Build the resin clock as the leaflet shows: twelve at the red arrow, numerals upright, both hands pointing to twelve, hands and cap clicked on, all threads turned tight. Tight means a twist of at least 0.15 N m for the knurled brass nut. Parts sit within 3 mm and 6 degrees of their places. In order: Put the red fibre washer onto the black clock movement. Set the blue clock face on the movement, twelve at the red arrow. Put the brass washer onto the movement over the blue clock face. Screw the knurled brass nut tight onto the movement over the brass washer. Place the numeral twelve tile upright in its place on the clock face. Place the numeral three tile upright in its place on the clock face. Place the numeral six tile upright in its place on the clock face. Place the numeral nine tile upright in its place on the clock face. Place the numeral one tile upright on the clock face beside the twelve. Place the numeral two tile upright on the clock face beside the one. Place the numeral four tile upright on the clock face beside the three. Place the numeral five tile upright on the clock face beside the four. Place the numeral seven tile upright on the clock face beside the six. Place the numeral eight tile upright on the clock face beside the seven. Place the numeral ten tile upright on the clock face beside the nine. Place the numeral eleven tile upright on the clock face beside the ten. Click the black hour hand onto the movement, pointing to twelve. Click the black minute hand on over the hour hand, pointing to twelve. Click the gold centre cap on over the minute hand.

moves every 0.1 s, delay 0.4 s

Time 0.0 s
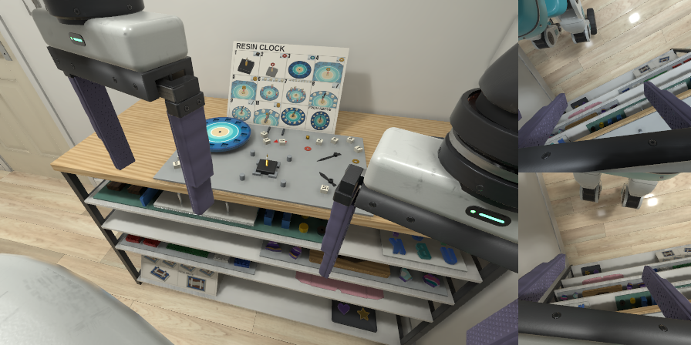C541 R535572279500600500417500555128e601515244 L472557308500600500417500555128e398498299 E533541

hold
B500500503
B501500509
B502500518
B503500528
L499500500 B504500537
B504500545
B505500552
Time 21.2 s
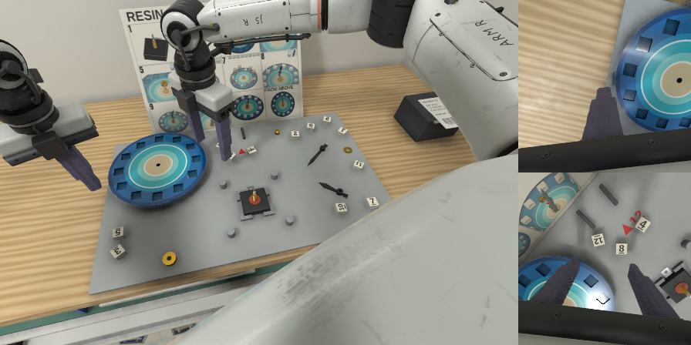C552 R472613358501600499565499424080e541533336 L416613328500600500584500553000e403526256 E468552

hold
R500503500 L500503500
R500509500 L501509501
R500514500 L502513501
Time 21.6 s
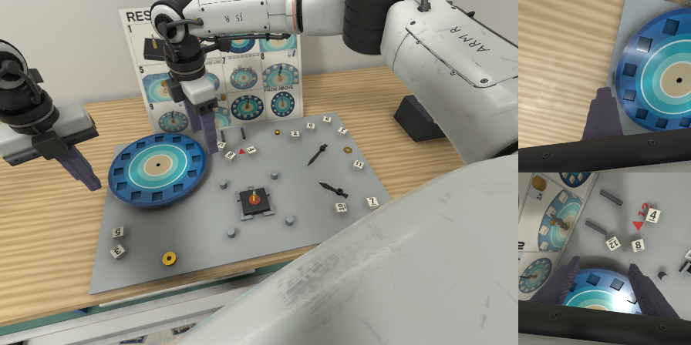C552 R469613361500600499553499415080e538533336 L416613328500600500585500553000e403526256 E468552

R499513499 L502513501
R498509499 L502509502
R496504498 L503504503
R495502497 L505502503
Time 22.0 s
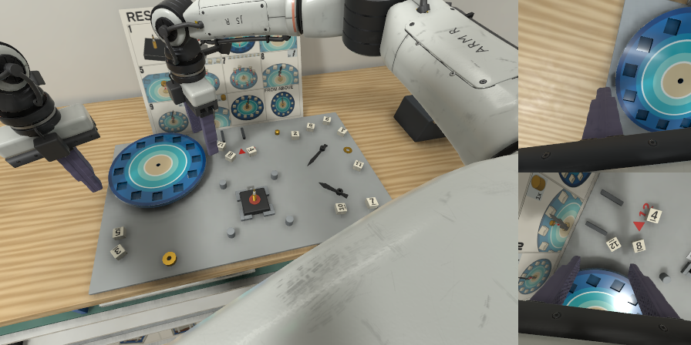C552 R469615362500600500553500415080e538534336 L416615328500600500584500553000e403527257 E468552

R495501497 L505501502
R496500497 L504500502
R495500497 L504500503
R494500497 L506500503
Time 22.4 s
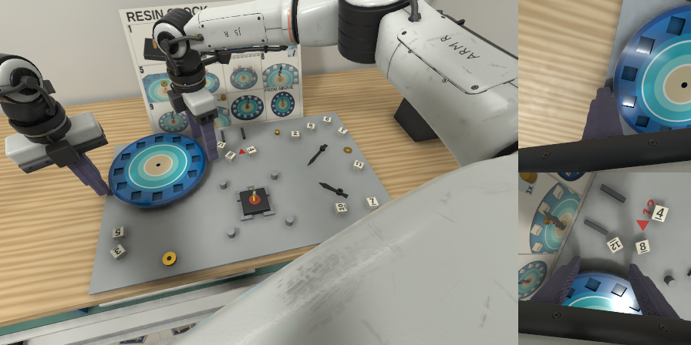C552 R468619361500600500553500415080e537536336 L417619329500600500585500553000e404530258 E468552

hold
L506500503
hold
hold
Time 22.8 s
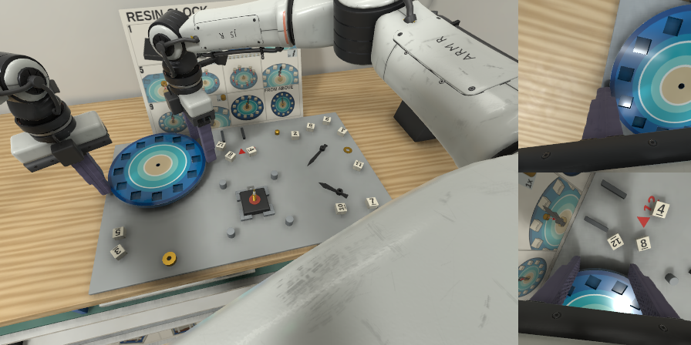C552 R467619361501600500553500415080e535536336 L418619329499600499584501554000e405530259 E468552

R495489496 L506489503
R497479495 L508478502
R508472491 L520472497
R521473486 L533473492
R530478483 L542479489
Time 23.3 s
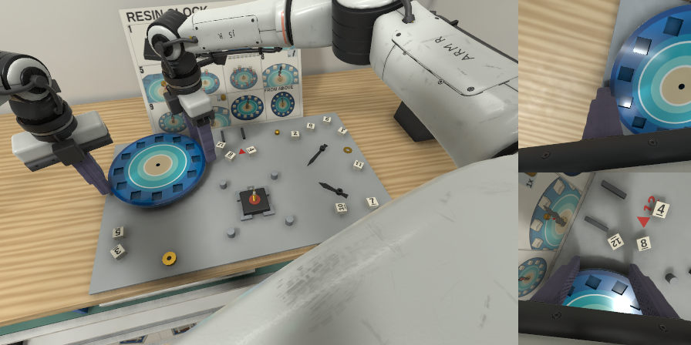C552 R467619361502600501553500415080e535536336 L418619330498600499584502554000e406530259 E468552

R534484481 L546485487
R536489480 L547489486
R536491479 L548490485e508484501
R537492479 L549492485e511485503
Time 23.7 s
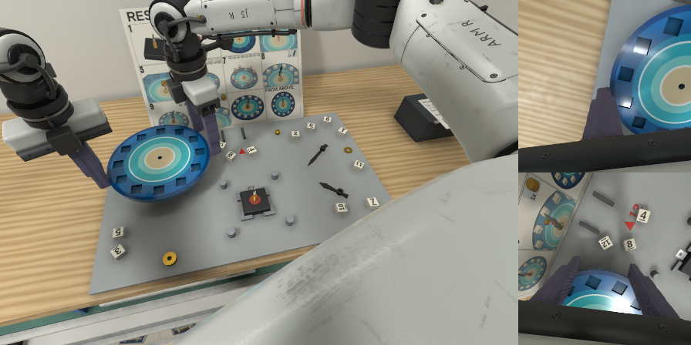C552 R473610358502600501553500415080e543531337 L424610327498600499584502554000e406523258 E468552

R537493480 L549494486e512488504
R537495480 L549495486
R536496480 L548495485
R537497479 L549496485
